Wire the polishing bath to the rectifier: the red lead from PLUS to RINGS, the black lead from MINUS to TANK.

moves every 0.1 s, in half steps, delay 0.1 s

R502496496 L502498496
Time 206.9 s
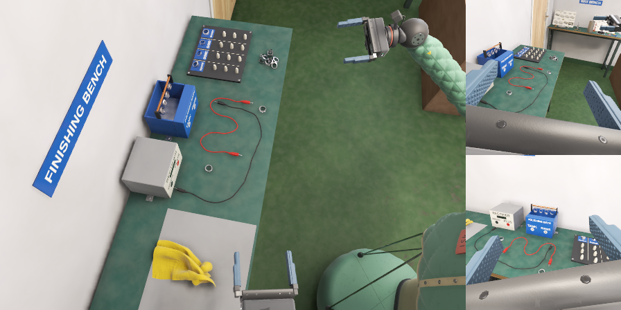C565 R581710449401507491490473596110e730783422 L514708289495507600599513504110e558771136

R501500497 L502502496
R502508499e498510504 L501510497e498516504
R502522499e496524505 L501522497e496530505
R503534498e497536507 L501536497e496542505
R501544497e499542503 L502544499e499548503
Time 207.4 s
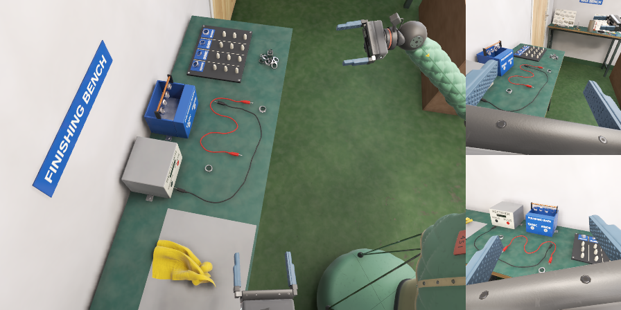C565 R581715449401507491490473596110e730788422 L514713289495507600599513504110e558776136

R502550496e499546498 L503550498e504550502
R502550496e499548498 L502550496e504550502
R502542496e498542504 L502544496e499546503
R501538497e497540507 L501540497e498546504
R501540497e496542505 L501542497e498548504
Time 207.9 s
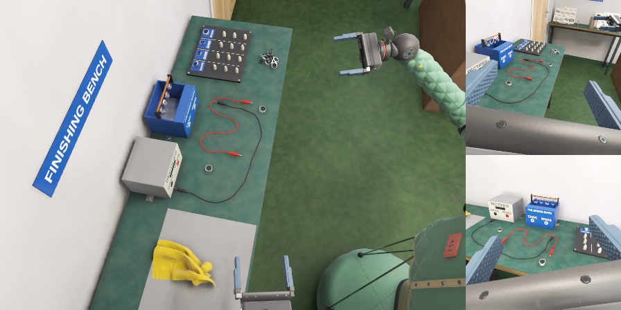C565 R581728449401507491490473596110e730800421 L515726289495507600599513504110e559788136

R502540499e498542504 L501540497e498546504
R502542499e498542504 L503542498e499546503
R502540496e498540504 L503540498e498544504
R502538496e498540504 L502540496e498546504
R501536497e497538507 L501536497e498544504
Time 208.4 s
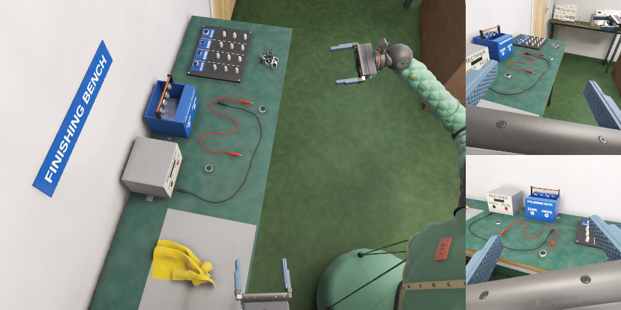C565 R581739449401507491490473596110e730811421 L515737289495507600599513504110e559799136

R501538497e497540507 L501540497e498544504
R501540497e498540504 L501540497e498544504
R503538498e498540504 L501540497e499544503
R503534498e499538506 L502536499e498542504
R502528499e496534512 L503528498e492538505
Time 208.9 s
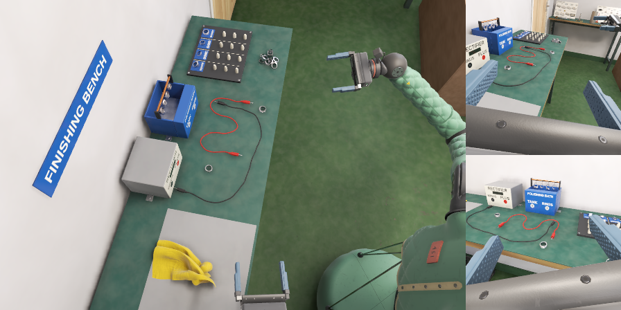C565 R581750449401507491490473596110e730822421 L514748289495507600599513504110e559810136

R501516497e496522512 L503516498e491528504
L501504497
hold
hold
hold
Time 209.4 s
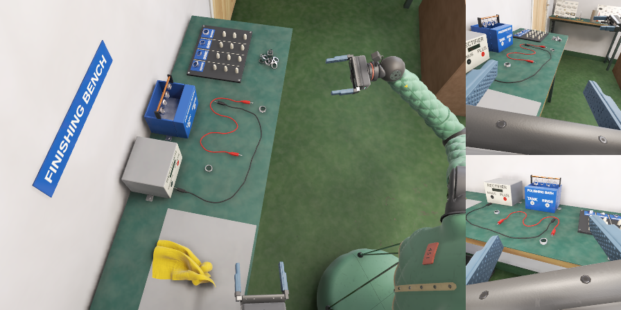C565 R581752449401507491490473596110e730825422 L515750289495507600599513504110e558813136

hold
B500498502
B502491509
B505479520
B508466532
B511456542
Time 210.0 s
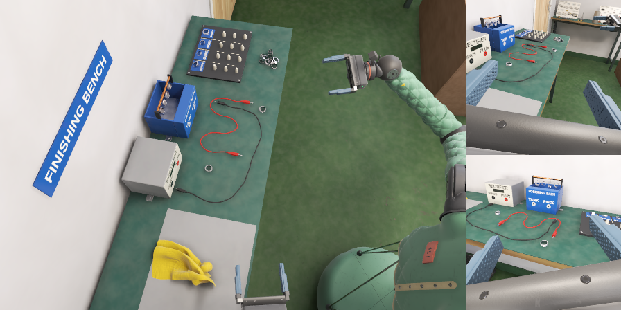C565 R575751450401507487486473595110e722825433 L514750287491507599599513508110e566813139

B514449550
B515443556
B516440559
B516440559
B515444555
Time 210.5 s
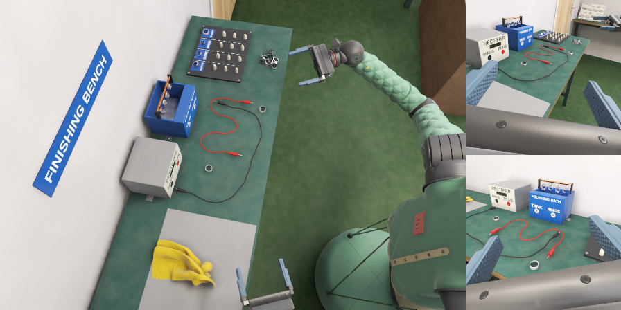C565 R543752459405507469468473591110e690825471 L515750288473507596596513526110e594813151

B512452547
B510460540
B507471528
B504484515
L504498495
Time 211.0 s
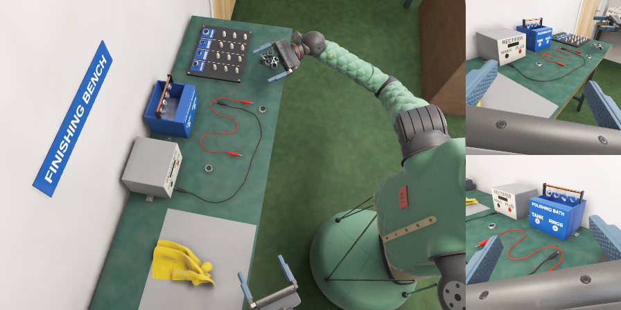C565 R519752461411507456456473585110e666825491 L514750288459507591591513539110e611813161

hold
hold
hold
hold
R499502498507500500500 L499500510496500505500
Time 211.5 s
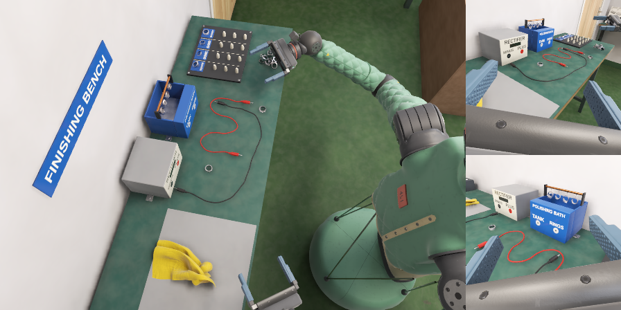C565 R518752461411507455455473585110e666825491 L515750288459507591591513540110e611813161

R495504496514500500495 L498504518489500509495
R488512493529500500500 L494510538482502516500
R480522492540498500490 L487514556473502525494
R473532489555496497500 L482522579464506533500
R469540489564494496495 L478526594457508540495
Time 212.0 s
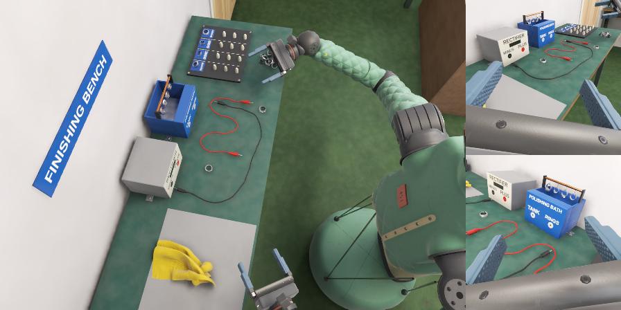C565 R515756460411517457455454576100e665818497 L512753297458515590588531536099e598812166

R466542489573490495500e479408564 L475528605452510543500
R465544487575488494494e473400565 L476528606449512546494
R465542487575484494500e465394563 L477528604449516546500
R468542488571480492495e456394557 L476530602449518543494
R469540489572476489500e448384556 L475528605450522540500
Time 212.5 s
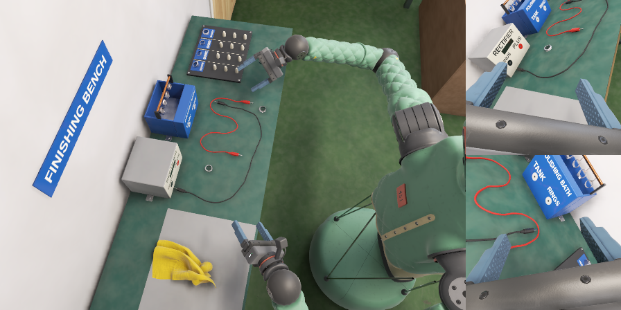C565 R505768457417545468446421529084e658794512 L505761325458537583569572503082e568807184

R472538490568474487495e442380550 L476528602450524537495
R476534492562470481500 L480526597450528530500
R483528492553468475495 L484524589451528520496
R491520494546466468500 L486524581451530508500
R498516497538466463496 L489524574451532498496
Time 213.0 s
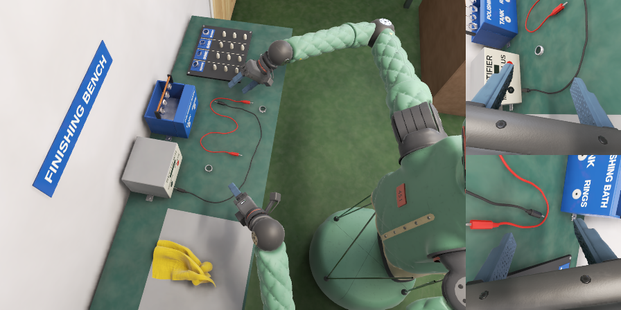C565 R498778455433572481435431469074e642765522 L498769351464561570544578455073e541791205

R504510499531462456500 L489520571452534488500
R510506501524460453496 L492520568455534482496
R512502500519460452500 L494518564457536478500
R512500500514460452496 L495516565459538477496e445444627
R512500500512458452500 L494514564462538475500
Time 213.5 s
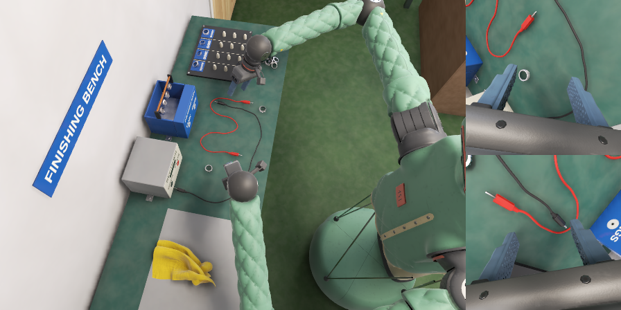C565 R499782456473595484433470433062e623737523 L495776369493589546530546416061e523771232

R513500501508456454495 L494514564464538474496
R513498501504458455500e409406471 L494512561467538471500
R513496501500458452496e406416466 L497512564470540469496e473426635
R512496500497458452500e402424459 L496512563473538465500e483408631
R512494500494460454500 L492506558475536466500e489404634
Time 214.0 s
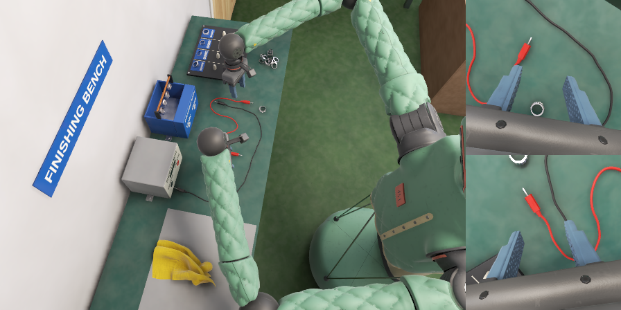C565 R501782457520597487457497410053e602715516 L493780386529595513504513401053e515754265

R510494501491468461500 L494506549481530472500e500432624
R507492500491474468497e427454462 L496500541486524475497e507450613
R506494498493482478500e443464468 L499500527491516482500e512470588
R505492497497488488500 L500496514495510489500e507478562
R506496498498494494500e471494485 L503498505
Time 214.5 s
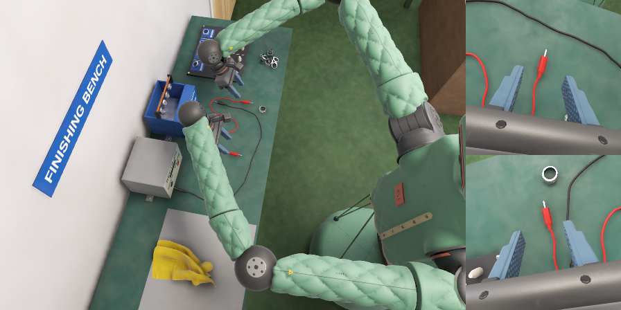C565 R502782457550586490480500402050e590706510 L491782398551585492483500401050e515740286

L503496501500502500500
hold
hold
hold
hold
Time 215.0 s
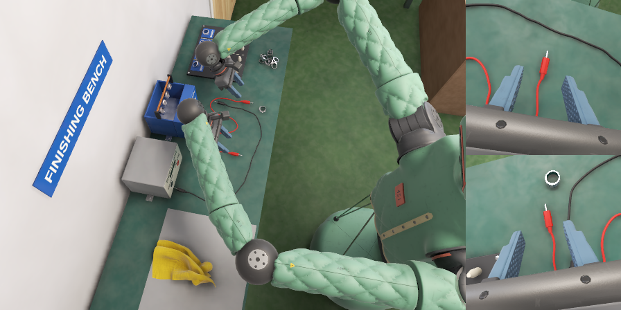C565 R503782457551585490482500402050e589706509 L491782398552585490482500402050e515739287

R503494498
R505494497 L502494496
hold
hold
hold
R505504497502500499496 L507506496500500500496
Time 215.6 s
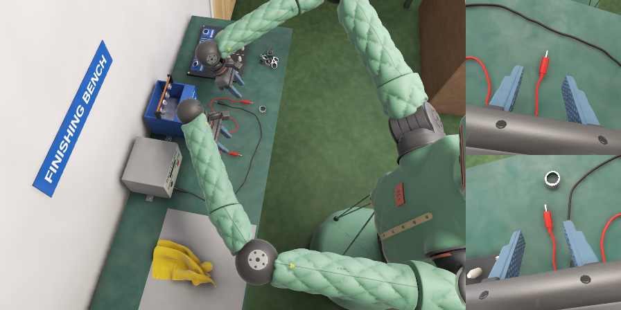C565 R503782457551585490482500402050e590706509 L491781398552585490482500402050e515739287

R510516493502502499487 L510516493500500500487e500502514
R515532490e484500494 L516532492500502500500e501488509
R520544490500502500495e484516498 L521544491500502500486e502490506
R520544490e486524500 L521548491500502500500
R519540492e487520499 L519542492
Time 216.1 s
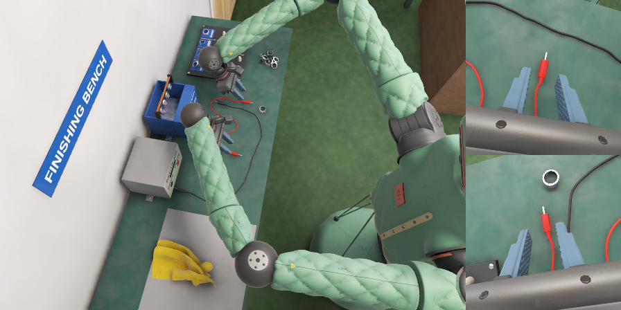C565 R506790455552585490480500402032e590709510 L494789396552585490481500402032e515738284

R514530493 L516532495
R513522494 L513524494
R509514496 L509514496
R508508497500500500497e482490490 L508508497500500500497
R504504499500500500497e481486489
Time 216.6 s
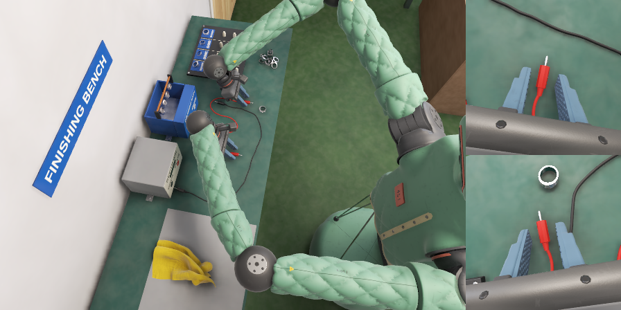C565 R509797454552585490480500402032e590710511 L497797396552585489480500402032e515741283

hold
L501498497
R503496498500500500471 L501498497501500502471
hold
hold
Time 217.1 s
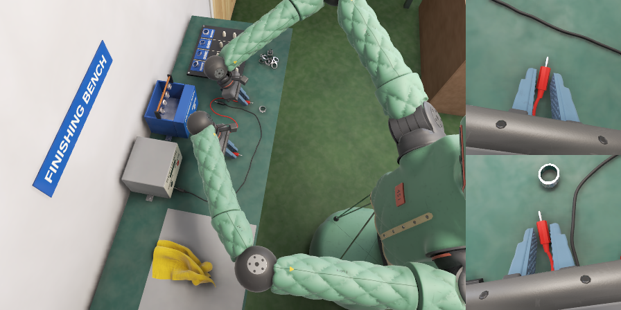C565 R509798454552585490480500402011e590709510 L497797396552585490480500402011e515741283

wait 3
R503488498 L503490498
R502480499 L503482498
R502464499504504502500 L502466499499498503500
R499452498508508505500 L499452498497492507500
R494436499513516513500 L496434498497482514500
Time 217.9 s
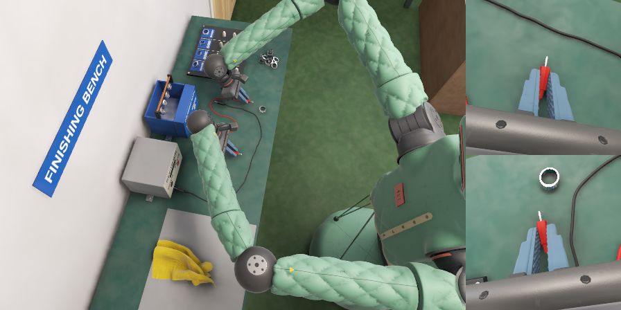C565 R509793454551586490479502402011e592707511 L497793396551585490482499402011e515738282

R490424499519524518500 L491424497497472521500
R486416500526536526500 L486416497497462528500e503430479
R484416501532546531500e528486506 L482416498499452534500e504420473
R479416501531552537500e532492508 L479416497502444537500e507418467
R477414501530556542500 L476414496505438537500
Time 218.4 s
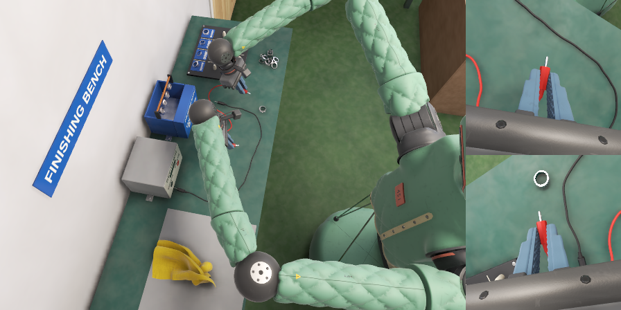C565 R505774455530595498449514415011e602704514 L493774395531595501514496401011e516718272

R477412501524558544500 L476412496510436534500
R475412502521560546500 L476410496514436532500
R475412502516560547500 L476412496517436530500
R477414501512558547500e519498504 L476414496520436527500
R477424501506560549500e515504505 L476422492525436524500
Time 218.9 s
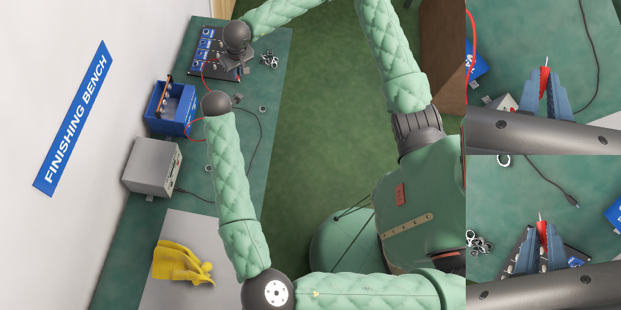C565 R498752455492599511411497455011e611703516 L487752395497598519564516425011e521697260

R476436499500562548500e509504503 L472434487528434520500
R473452496493566548500e506500501 L470452479530430514500
R474470493487568546500e501506502 L468470473533428510500
R472488490480570546500e497512502 L466488467535426506500
R471500488475570545500e492514503 L467500464537426502500
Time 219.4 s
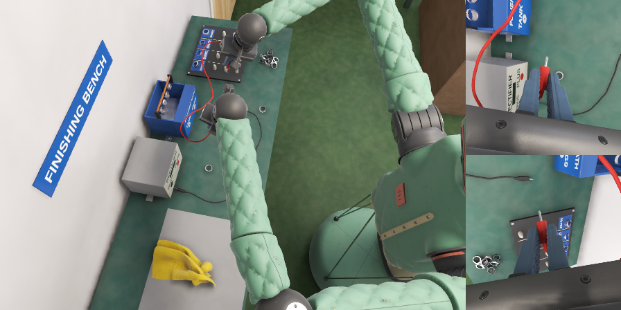C565 R491740455461590521410458510011e614705517 L479740391467589531590540482011e526686249

R470508491469570547500 L465508458540426500500
R472510490466568546500 L465510458543428500500
R473510489461564547500 L467510457547430498500
R474508486459562546500 L468512459550432496500
R474516486458556542500 L469518463547438495500e489542476
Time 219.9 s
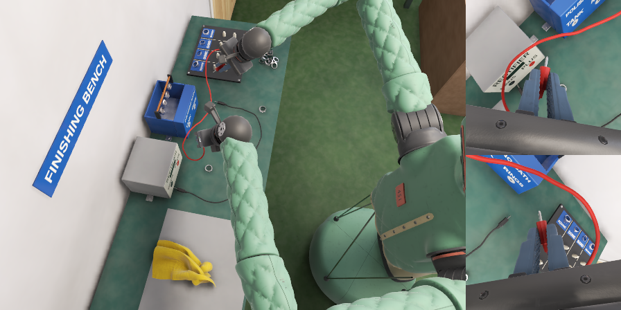C565 R483743453441576525456443570011e613710518 L469743380445576535578532554011e528688237

R474526486460548538500 L470526469544446498500e486546485
R477540486462540530500 L475540480534454497500
R478552485465532523500 L480554492526462495500
R482568483468524514500 L484568501517468493500
R484580482471518507500e470508494 L487580509509474492500e474554544
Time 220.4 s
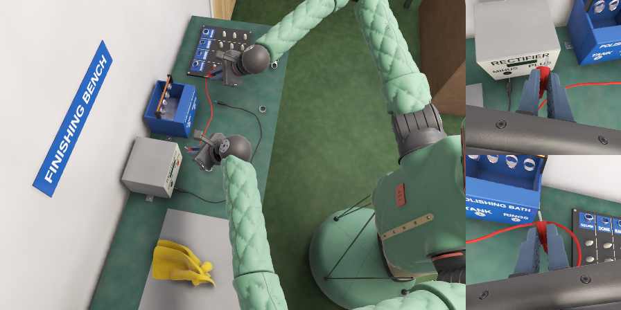C565 R476753449431568525501466594011e609712518 L462753375434568531548507587011e524700236

R484584482473514503500 L489586512502476492500e475550552
R484584482475512502500 L492584513500478493500e476552554
R485582481477512501500 L493584512501478494500e477554553
R487580480477512501500 L492582510501480494500e480552554
R489568483481510500500 L492566510502484496500
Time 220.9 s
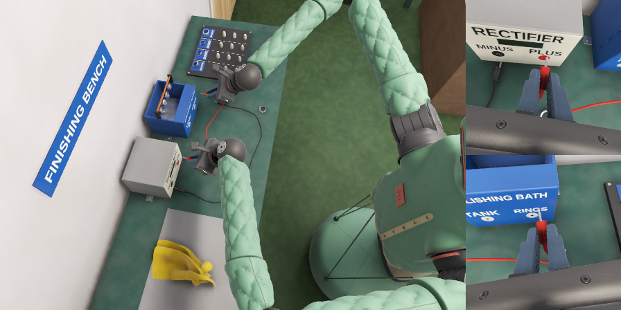C565 R471776445432571518514488598011e602714516 L459776379433572519529501596011e519711247

R493554486483508499500 L495554508501486497500
R495534489488506500500 L498534504499490498500
R498522494493504500500 L499522503499494498500
L500508500
hold
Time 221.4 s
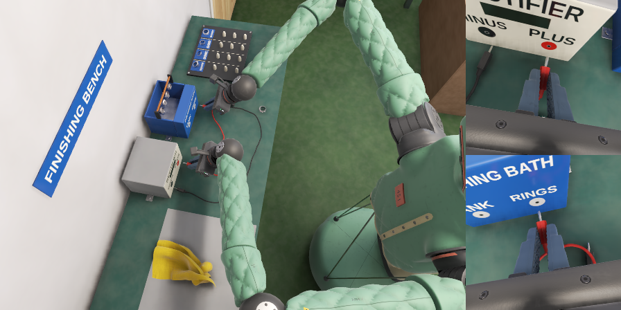C565 R469788442433573514520500598011e598714515 L457788381433573513520501598011e517717252

R503496498
hold
L502496499502498499500
L500496500501498494500
R502496499 L497498499498500489500
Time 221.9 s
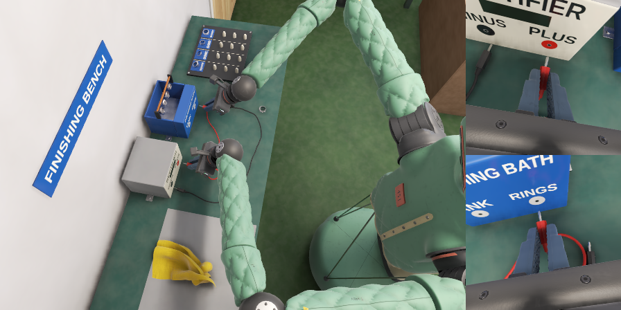C565 R469788442433573514519500598011e598714515 L457788381434574513519500598011e517718252

R499498498498500494500 L493498500498500482500
R496498498497500488500 L491500501497500478500
R494498499495500482500 L489498502497500481500e496510524
R492500498495500477500 L488498500497500485500e496510527
R490500499497500481500 L487496502e495514522
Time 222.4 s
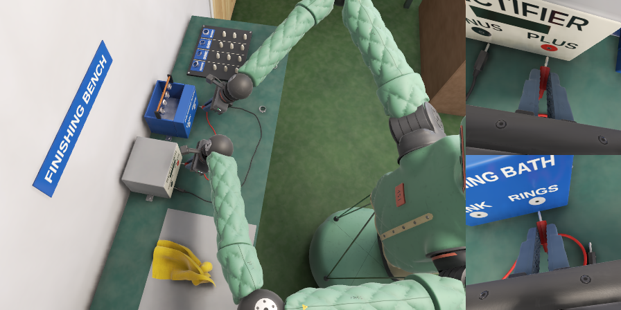C565 R468789442441580511519500598011e594710512 L454789381446583511519500598011e516718255

R488498500498500487500 L485498503e496516519
R488496500500500493500 L485498503500500500500e497510521
R488496500 L482496502e497512521
R485494503500500500500 L481494503
R482496505 L478494503
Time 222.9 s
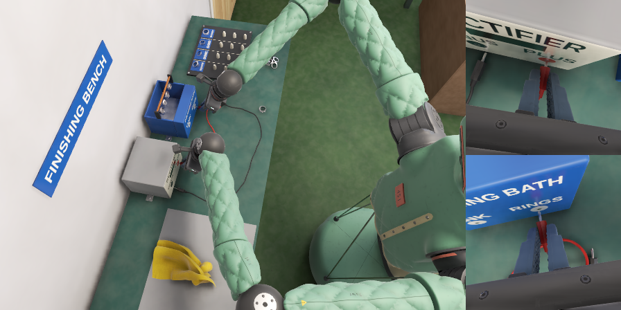C565 R464789443448585511519500598011e590706510 L450789382449585510519500598011e516719258

R478498503 L478494503
R478498503 L478494503
R479498501 L482494502
R482498502
L488494500
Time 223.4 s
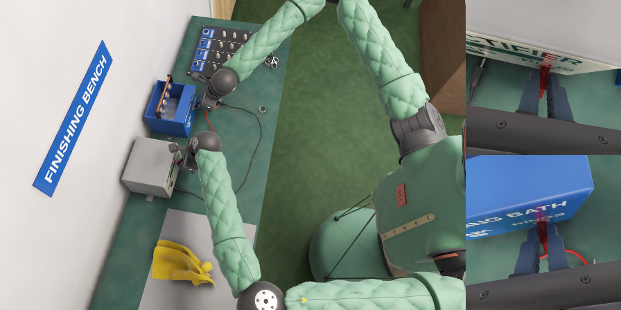C565 R461789443449586511520500598011e587704508 L449789383450586509519500598011e516720259

L494494502
R489498502 L500494500
R494498502 L504494499
R500498500
R503498498 L503494498
